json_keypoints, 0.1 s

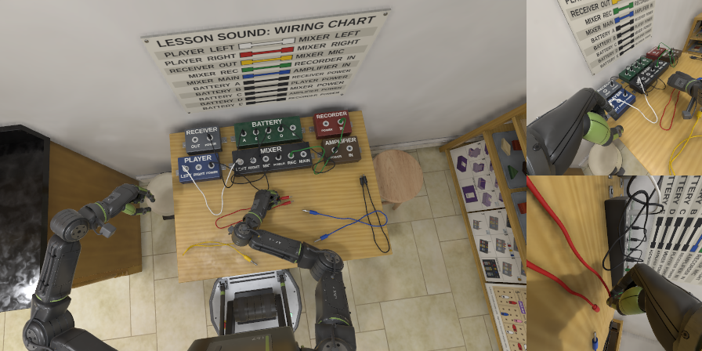R 489 -164 864, 5 -78 -62, 100 4 4, 0, tips 14 40 125, 16 54 126, 6 44 66, -10 42 58, -21 41 53. L 500 242 1075, -18 -38 -91, -90 43 0, 6, tips 15 -32 124, 15 -62 125, 6 -44 74, -10 -40 66, -22 -39 60. Base. Camera 351 -94 1965, 21 -3 -98, -13 -99 0
{"right": {"points": [482.5, -70.5, 938.8, 479.1, -164.4, 863.5, 499.1, -163.6, 864.3], "thumb": [14.1, 39.7, 124.8], "index": [16.1, 54.2, 126.3], "middle": [6.5, 44.3, 65.7], "ring": [-10.1, 42.2, 58.1], "little": [-21.3, 41.3, 52.5]}, "left": {"points": [520.8, 287.1, 1184.0, 487.9, 247.5, 1074.9, 511.4, 236.5, 1074.9], "thumb": [14.8, -32.0, 124.1], "index": [15.3, -62.0, 125.4], "middle": [6.1, -44.0, 74.3], "ring": [-9.6, -40.4, 66.4], "little": [-21.7, -38.8, 60.1]}, "base": [0.0, 0.0, 0.000]}

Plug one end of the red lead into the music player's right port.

{"right": {"points": [483.7, -69.6, 951.6, 480.7, -163.6, 876.3, 500.7, -162.7, 877.1], "thumb": [15.2, 48.3, 122.1], "index": [18.1, 42.8, 122.6], "middle": [6.5, 43.8, 65.4], "ring": [-10.3, 41.4, 58.5], "little": [-20.9, 41.4, 52.4]}, "left": {"points": [523.0, 287.2, 1185.2, 491.7, 248.5, 1075.2, 515.5, 237.2, 1075.5], "thumb": [14.4, -31.4, 124.2], "index": [14.8, -62.2, 125.4], "middle": [6.1, -44.1, 74.3], "ring": [-9.6, -40.4, 66.5], "little": [-21.5, -38.8, 60.1]}}
